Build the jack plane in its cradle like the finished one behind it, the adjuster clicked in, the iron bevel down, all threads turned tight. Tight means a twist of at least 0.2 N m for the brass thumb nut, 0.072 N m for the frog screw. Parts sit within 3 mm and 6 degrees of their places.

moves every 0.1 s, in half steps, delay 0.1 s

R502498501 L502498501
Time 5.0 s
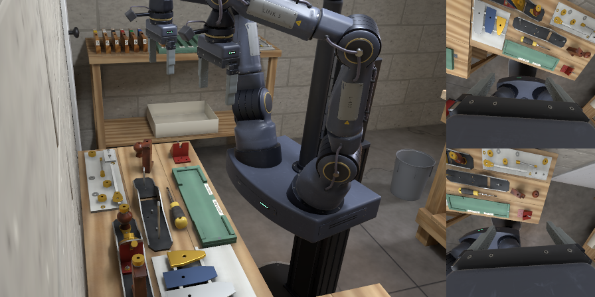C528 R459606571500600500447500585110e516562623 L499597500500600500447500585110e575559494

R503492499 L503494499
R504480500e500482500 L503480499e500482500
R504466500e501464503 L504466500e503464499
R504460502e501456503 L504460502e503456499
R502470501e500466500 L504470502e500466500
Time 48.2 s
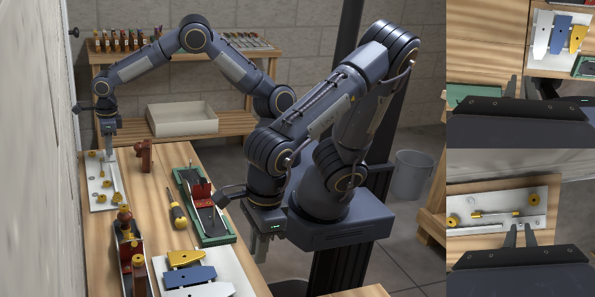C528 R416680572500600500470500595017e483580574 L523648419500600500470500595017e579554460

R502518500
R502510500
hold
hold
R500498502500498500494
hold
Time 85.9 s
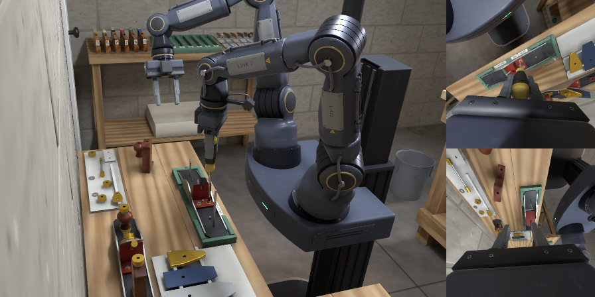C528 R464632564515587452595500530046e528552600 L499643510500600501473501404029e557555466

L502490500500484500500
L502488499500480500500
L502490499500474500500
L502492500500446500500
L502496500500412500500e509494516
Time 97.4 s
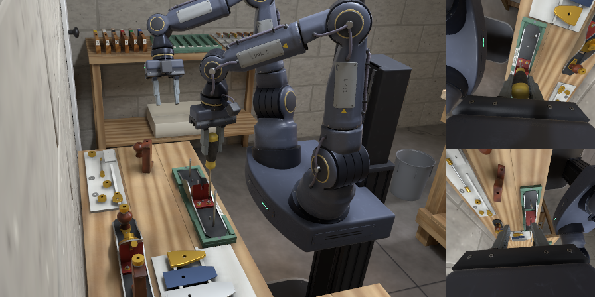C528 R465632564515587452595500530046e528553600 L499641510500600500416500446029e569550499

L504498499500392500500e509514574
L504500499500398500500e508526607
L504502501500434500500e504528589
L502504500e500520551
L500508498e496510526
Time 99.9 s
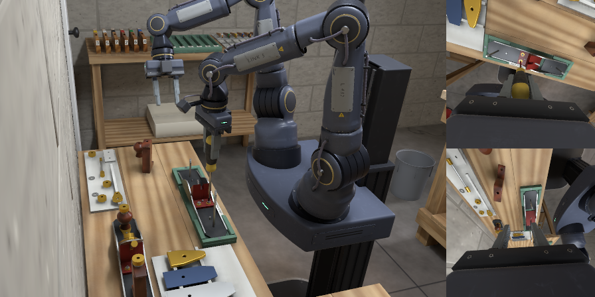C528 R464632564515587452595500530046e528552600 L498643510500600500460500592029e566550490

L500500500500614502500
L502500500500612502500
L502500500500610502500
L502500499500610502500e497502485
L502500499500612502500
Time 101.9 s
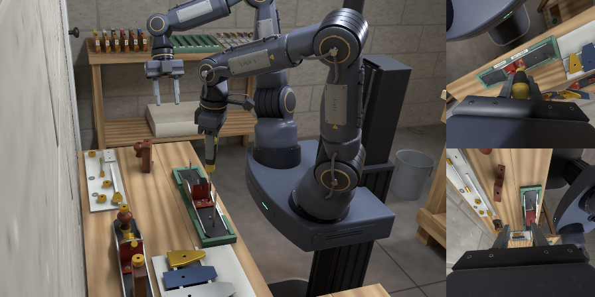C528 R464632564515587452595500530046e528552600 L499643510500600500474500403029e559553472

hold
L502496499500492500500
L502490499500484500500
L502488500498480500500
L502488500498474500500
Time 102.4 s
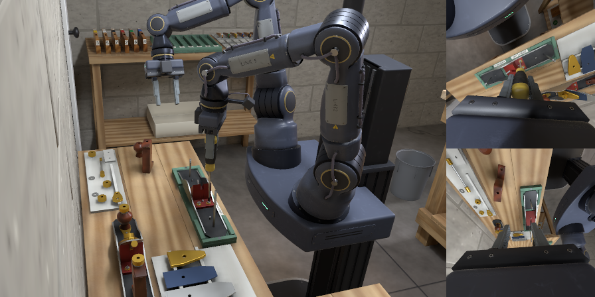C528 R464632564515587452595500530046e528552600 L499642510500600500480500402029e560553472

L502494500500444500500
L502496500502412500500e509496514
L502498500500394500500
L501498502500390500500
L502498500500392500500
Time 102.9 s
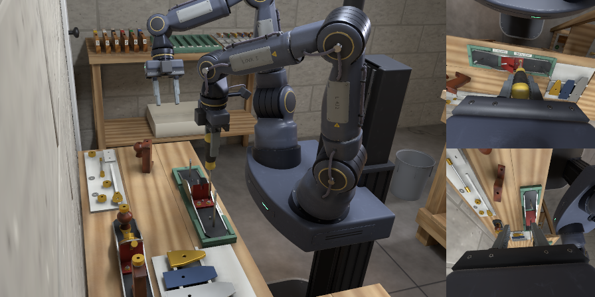C528 R465632564515587452595500530046e528553600 L499641510500600500545500410029e561552474

L502498500500390500500
L502498500500388500500
L502500500500390500500
L502500499500390500500
L502498499500390500500e508496520
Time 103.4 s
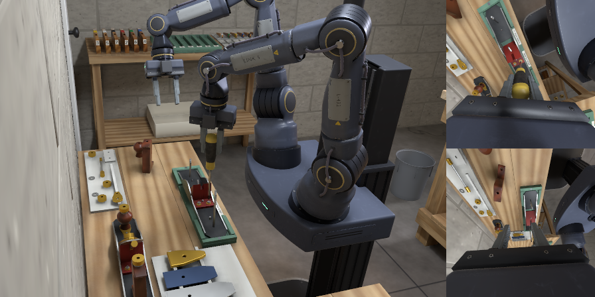C528 R464632564515587452595500530046e528553600 L498641510500600501599500487029e563551477

L502498500500390500500
L502498500500392500500
L502498499500390500500
L500498498500388500500
L500498498500392500500
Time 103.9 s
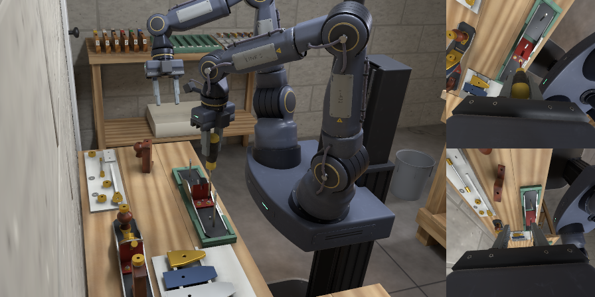C528 R464632564515587452595500530046e528553600 L498641510499600500565500576029e564550481

L502498500500390500500
L502498500500390500500e506498526
L502500499500390500500
L502500499500392500500
L502498499500390500500
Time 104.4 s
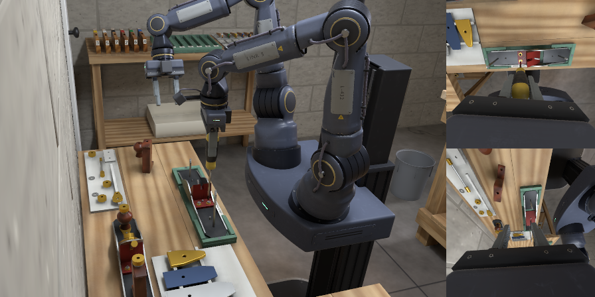C528 R464632564515587452595500530046e528553600 L498641510500600500473500596029e566550487

L502498499500390500500
L504498499500392500500e509498533
L504498499500392500500
L502498499500390500500
L502500499500390500500
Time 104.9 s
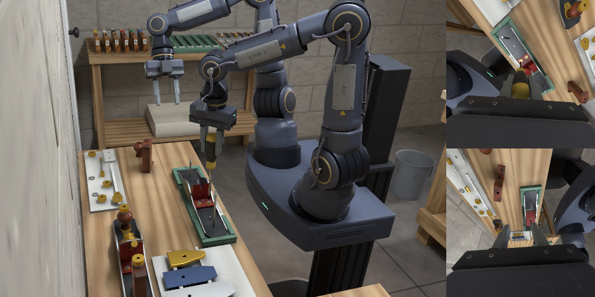C528 R464632564515587452595500530046e528552600 L498641510500600500405500531029e568550494

L502500499500390500500
L504498501500392502500e511506548
L504498499500390502500
L504498501500392500500
L502500499500392500500
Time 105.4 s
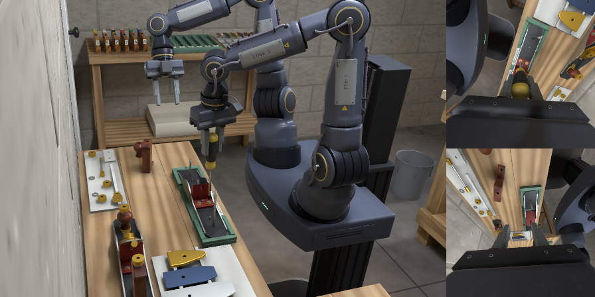C528 R465632564515587452595500530046e528552600 L499641510500600500422500438029e570551505

L502500499500390500500e504520571
L504500499500398500500e504528587
L502500500500434500500
L502502500500474500500
L502508499
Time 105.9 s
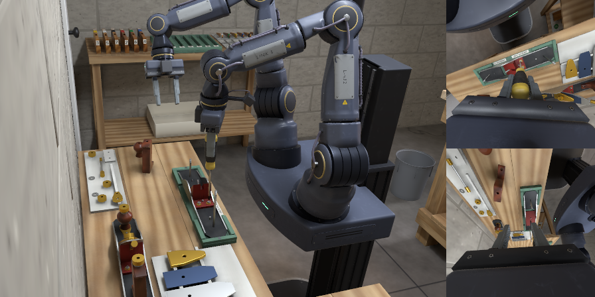C528 R464632564515586452595500530046e528552600 L499642510500600500488500401029e571556522

L502510499
L502506499
hold
L504500499
hold
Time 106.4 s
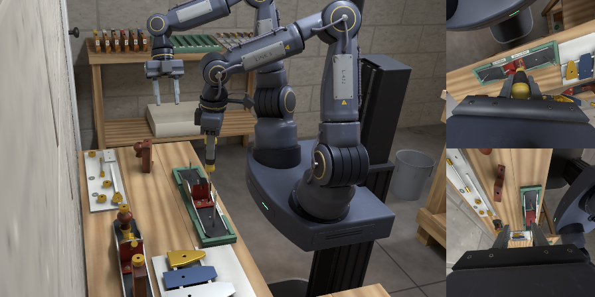C528 R464632564515587452595500530046e528552600 L498643510500600500489500401029e570556523

L502500499500508500500e499504506
L502500499500544500500e498502500
L502500499500586500500
L502500499500606500500
L503500497500610500500
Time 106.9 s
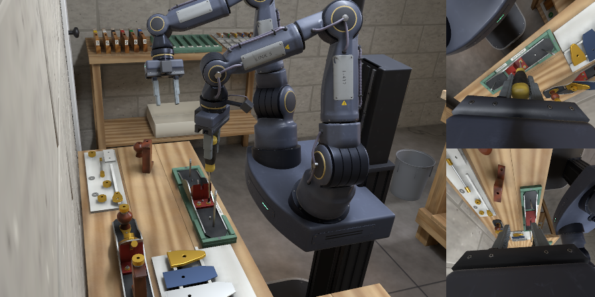C528 R464632564515586452595500530046e528553600 L498643510500600500451500413029e570555521

L503500497500612500500
L503500497500610500500
L502500499500614500500
L500500498500612500500
L500500498500610500500
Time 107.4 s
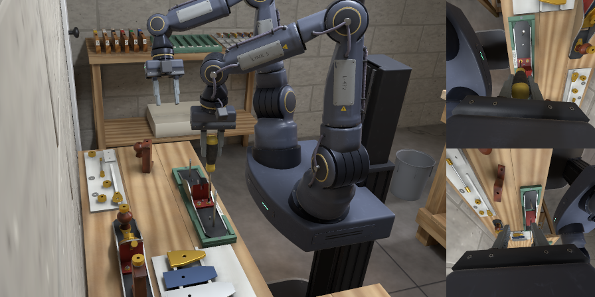C528 R464632564515587452595500530046e528553600 L498643510500600500400500495029e569551504

L500500498500612500500
L502500499500614502500
L502500499500612502500
L502500499500610502500
L500500500500610502500
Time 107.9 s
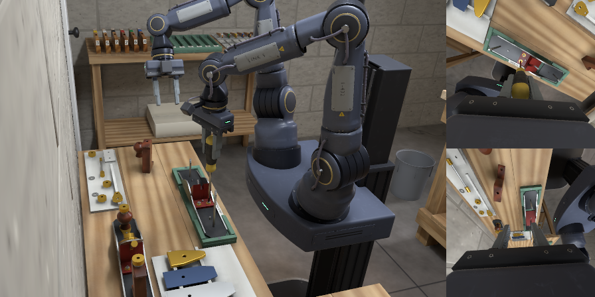C528 R464632564515587452595500530046e528553600 L498643510500600500443500582029e566550492

L502500500500612502500
L502500500500612502500e494500482
L502500500500612502500
L502500500500614502500
L502500500500612502500
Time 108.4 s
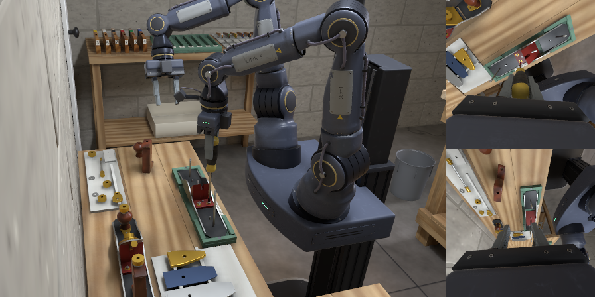C528 R464632564515587452595500530046e528552600 L498643510500600500538500593029e564550486

L502500499500612502500
L502500499500612502500
L502500500500612500500
L502500500500612500500
L502500500501612502500e499502487
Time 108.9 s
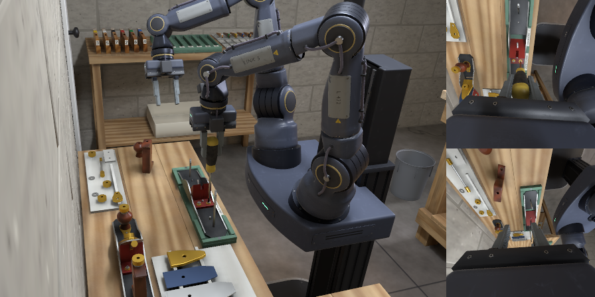C528 R464632564515587452595500530046e528552600 L498643510500600500599500517029e562551480

L504500499501610502500
L504500499501610502500
L502500499500612500500
L502500499500614500500
L502500499500612500500
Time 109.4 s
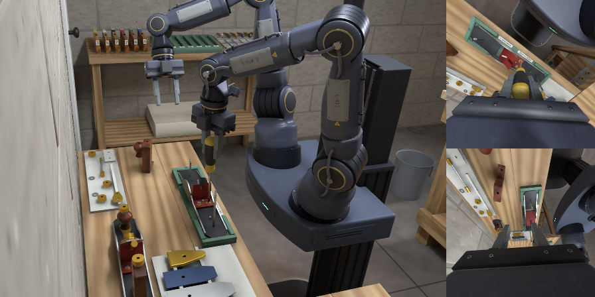C528 R464632564515587452595500530046e528552600 L499643510500600500567500426029e561552476

L502500499500612500500
L502500499500610500500
L502500499500606500500e496504493
L502500499500570500500
hold
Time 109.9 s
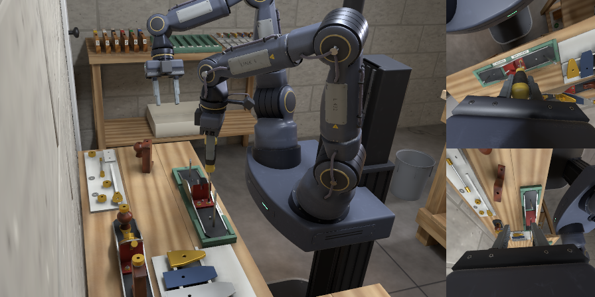C528 R464632564515587452595500530046e528553600 L499643510500600501478501402029e560553473

hold
hold
L504496499500492500500
L504490499500484500500
L502488500498480500500
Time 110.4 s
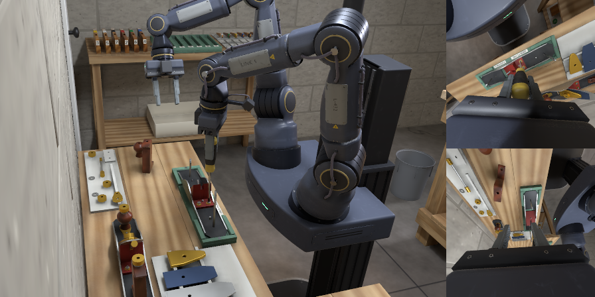C528 R464632564515587452595500530046e528553600 L499643510500600501477501403029e560553472

L502488500498476500500
L502494500500446500500
L502496500502412500500
L502498500500394500500
L501498502500392500500
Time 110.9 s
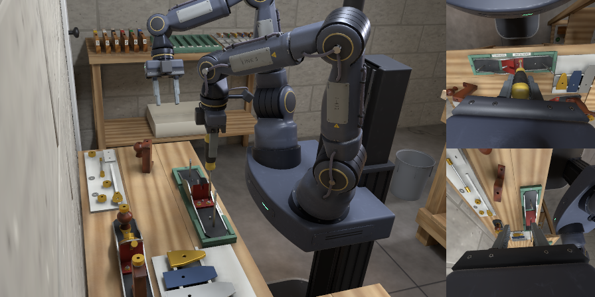C528 R464632564515587452595500530046e528553600 L499641510500600501527501404029e561552473

L502498500500392500500
L502498500500388500500e508494518
L502498500500388500500
L502500500500390500500
L502500499500390500500
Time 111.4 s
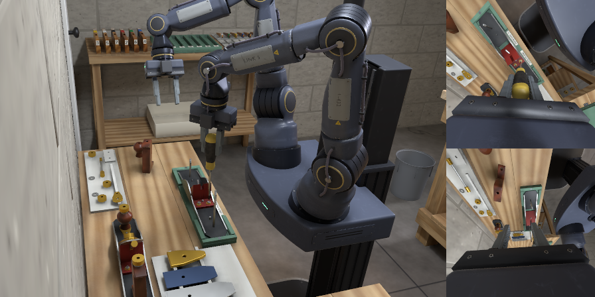C528 R464632564515587452595500530046e528552600 L498641510500600501595500468029e563551477

L502498499500388500500
L502498500500390500500
L500498500500392500500
L500498500500392500500e505498524
L502498499500390500500
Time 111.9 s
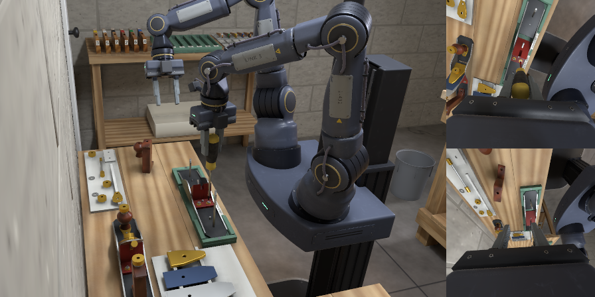C528 R464632564515587452595500530046e528552600 L498641510499600500578500562029e564551480

L502498499500390500500
L502500499500398500500
L502502500500436500500
L502504500500476500500
L502506499500496500500
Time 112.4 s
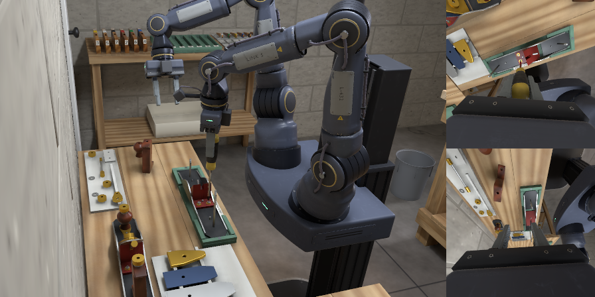C528 R464632564515587452595500530046e528553600 L498642510499600500512500599029e565550485

L502510499
hold
L502502499
hold
hold
L500500500500544502500
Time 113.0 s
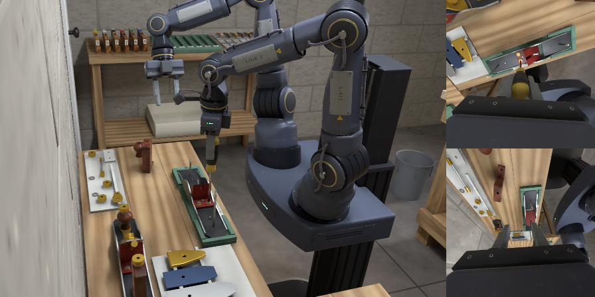C528 R464632564515587452595500530046e528553600 L498643510500600500511500599029e564550486

L502500500500588502500
L502500500500608502500
L502500499500612502500
L502500499500614502500e495502486
L502500499500612502500
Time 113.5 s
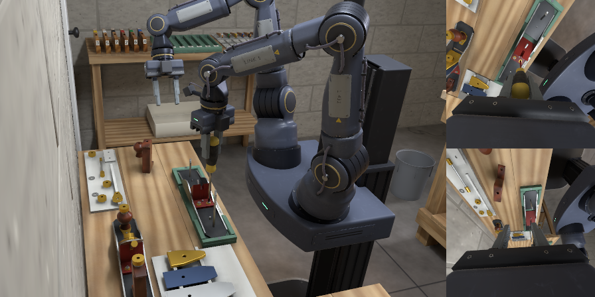C528 R464632564515587452595500530046e528553600 L498643510500600500579500561029e563551482

L502500500500610502500
L502500500500602502500
L502500500500566500500
hold
L502500499500506502500
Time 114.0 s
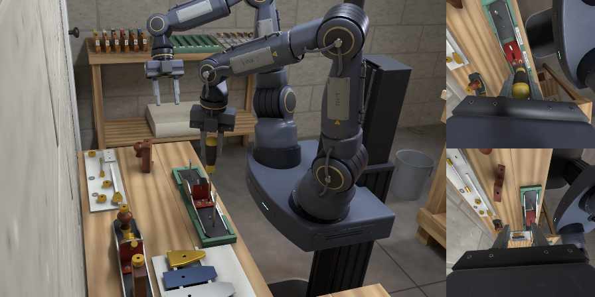C528 R464632564515587452595500530046e528552600 L498643510500600500599500487029e562551478

hold
hold
L502496500500494500500
L502488500500486500500
L502472500500478500500
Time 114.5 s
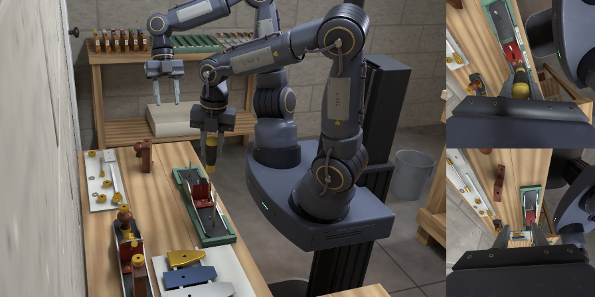C528 R464632564515587452595500530046e528552600 L498643510500600500599500489029e562551478

L502460499500468500500
L500462498500442500500
L498472500500412500500
L496480499500398500500
L497482497500398500500e508498518
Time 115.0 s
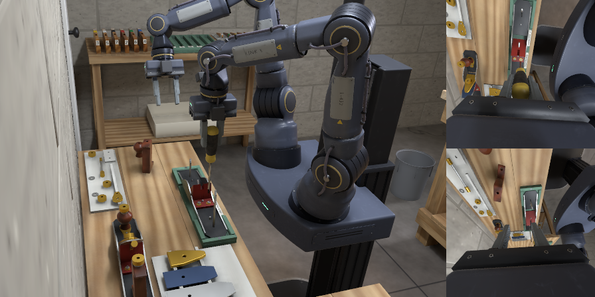C528 R464632564515587452595500530046e528552600 L498635510500600500592500540029e565551478

L495484497500394500500
L495486497500396500500
L495488497500396500500
L494490499500396500500
L495492497500394500500
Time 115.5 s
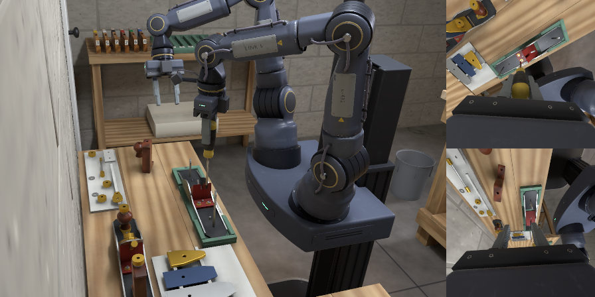C528 R464632564515587452595500530046e528553600 L496632509500600500522500597029e566550482

L493492496500394500500
L493494496500394500500e500498527
L493496496500394500500e501498531
L494496499500394500500
L495498497500396500500
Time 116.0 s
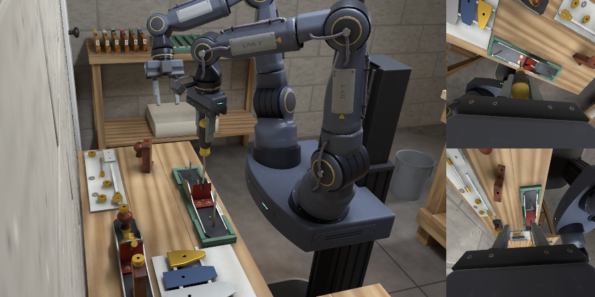C528 R464632564515587452595500530046e528553600 L494631509500600500434500575029e566550488

L495500497500394500500
L495500497500394500500
L497500497500394500500
L499504498500400500500e501502541
L498514500498422501500
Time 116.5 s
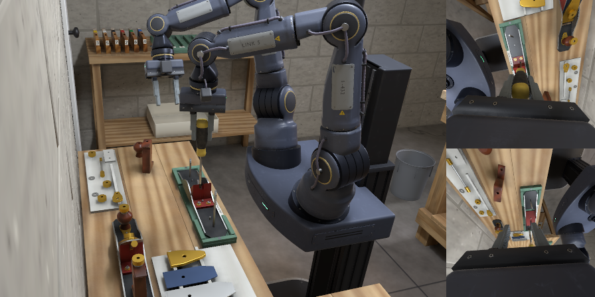C528 R464632564515587452595500530046e528553600 L492631508500600500400500490029e566550495

L500522500498444501500
L500516498500472500500
hold
hold
L504498499500500500500
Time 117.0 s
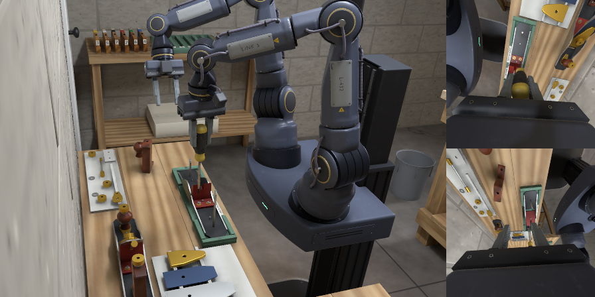C528 R464632564515587452595500530046e528552600 L491634508500600500410500457029e565551502

hold
L502500499500502500500
L504514499500514500500
L504526499500526500500
L505530497500526500500
L505528497500520500500
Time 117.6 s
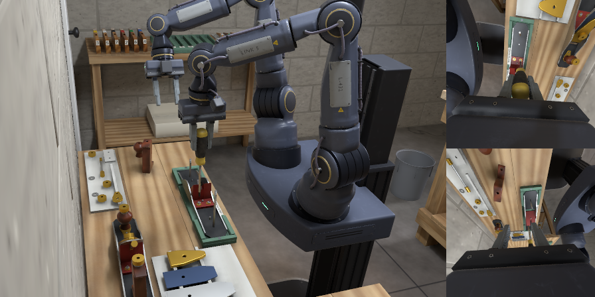C528 R464632564515587452595500530046e528552600 L492638508501600500405501468029e564551501

L504522499
L502514499
L502508499
hold
L504502499498500500500
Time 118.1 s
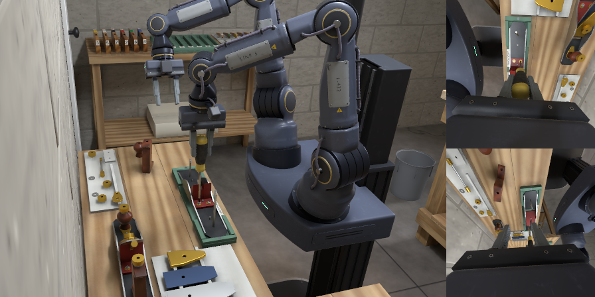C528 R465632564515587452595500530046e528552600 L492642508500600500403500474029e563551501

hold
hold
L503502497498544500500
L501502496498590500500
L501502496498612500500
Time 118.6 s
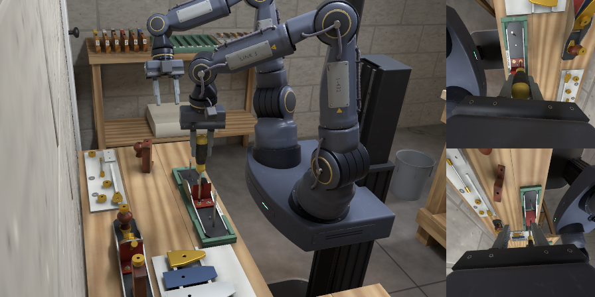C528 R464632564515587452595500530046e528552600 L492643508500600500400500494029e563551500

L501500496498612500500
L500500498498612501500
L500500498498610501500
L500500498498614501500
L500500498500612502500
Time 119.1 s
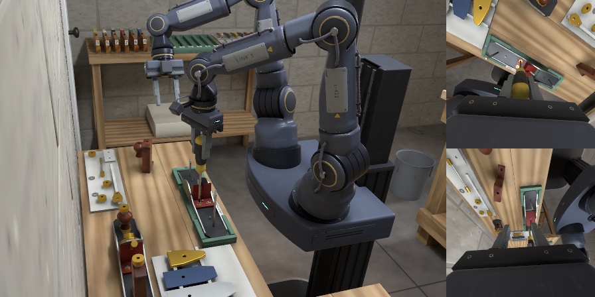C528 R464632564515587452595500530046e528552600 L492643508500600500441500581029e560551490

L500500498500612502500
L500500500499610504500e498502481
L500500500499610504500
L502500500499612504500
L502500500501610502500
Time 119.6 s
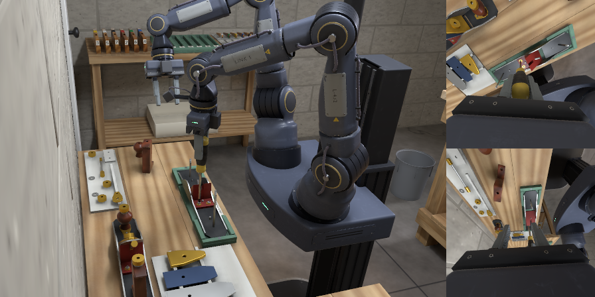C528 R465632564515587452595500530046e528552600 L492643508500600500537500593029e559551484

L502500500501610502500
L501500502501612502500
L501500502501612502500
L501500502501612502500
L504500501502612500500
